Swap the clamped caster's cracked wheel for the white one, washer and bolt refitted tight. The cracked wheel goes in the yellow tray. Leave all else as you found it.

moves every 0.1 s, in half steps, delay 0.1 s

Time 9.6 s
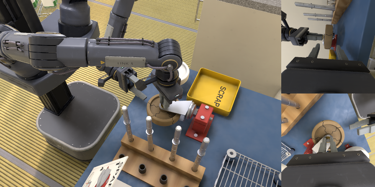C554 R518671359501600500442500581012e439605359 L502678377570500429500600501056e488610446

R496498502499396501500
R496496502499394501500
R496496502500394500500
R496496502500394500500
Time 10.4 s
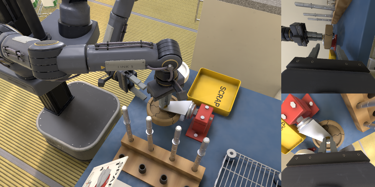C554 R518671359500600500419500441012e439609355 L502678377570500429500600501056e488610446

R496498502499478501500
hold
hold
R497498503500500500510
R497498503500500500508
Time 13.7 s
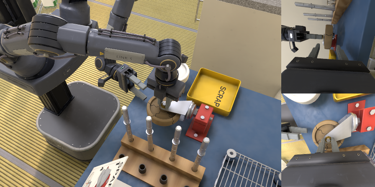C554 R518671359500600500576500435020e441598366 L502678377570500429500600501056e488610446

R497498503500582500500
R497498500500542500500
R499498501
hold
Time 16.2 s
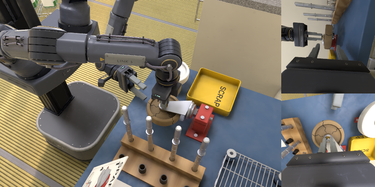C554 R518670359501600500541500591012e440602361 L502678377570500429500600501056e488610446

R494498503500392503500
R494498503500394503500e505522491
R494498503499392501500
R494498503500390500500
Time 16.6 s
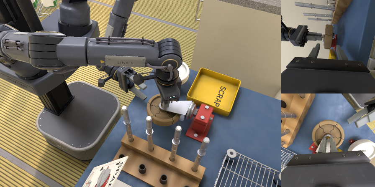C554 R518670359500600500463500593012e439604359 L502678377570500429500600501056e488610446

R494498503500392500500 L499498501
R494498503499390501500
R496498502499390501500
R496498502501392501500e504520493
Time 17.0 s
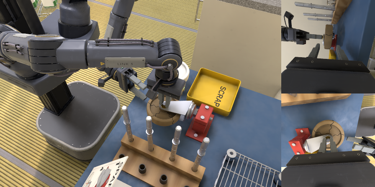C554 R518670359501600500407501537012e439606358 L502678377570500429500600501056e488610446

R496498502501392501500
R496498502499390501500
R496498502500390500500
R496498502500392500500
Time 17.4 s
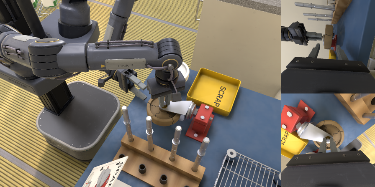C554 R518670359500600500405500469012e439608356 L502678377570500429500600501056e488610446

R496498502500416500500e503516494
R496500502500458500500
R496500502500488500500
hold
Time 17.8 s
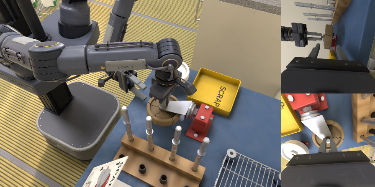C554 R518670359500600500438500422012e439610355 L502678377570500429500600501056e488610446

hold
R497500503500500500510
R497500503500500500508
hold
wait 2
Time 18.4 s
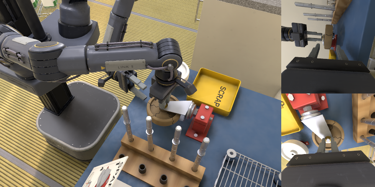C554 R518671359500600500439500421022e439610355 L502678377570500429500600501056e488610446

hold
R497498500500524500500
R499498501500568500500
R499496501500598500500
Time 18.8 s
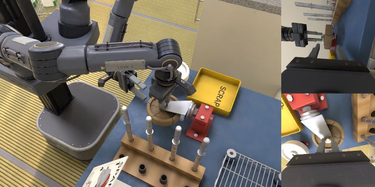C554 R517671359500600500433500426020e439610355 L502678377570500429500600501056e488610446

R499498501500604500500
R499498501500606500500e504496507
R499498501500606500500
R499498501500608500500
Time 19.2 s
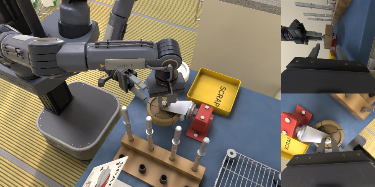C554 R518671359500600500400500492020e439608357 L502678377570500429500600501056e488610446

R499498501500608500500
R497498503500608500500e506496506
R499498501500608500500
R499498501500606500500
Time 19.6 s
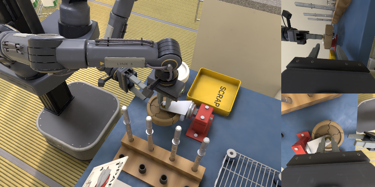C554 R518670359500600500426500567020e439605358 L502678377570500429500600501056e488610446

R499498501500608500500
R497498503500608500500
R499498501500608500500e504498507
R499498501500606500500
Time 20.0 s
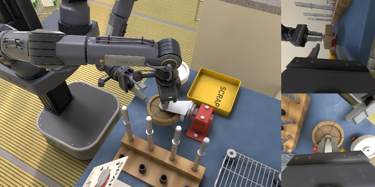C554 R518670359500600500497500600020e439603360 L502678377570500429500600501056e488610446

R499500501500608500500
R497498503500606500500
R497498503500608500500
R497498500500606500500e504498507
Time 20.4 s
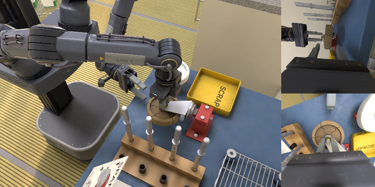C554 R518671359500600500570500572020e440601362 L502678377570500429500600501056e488610446

R499498501500610500500
R499498501500608500500
R499496501499608499500
R499498501499608499500
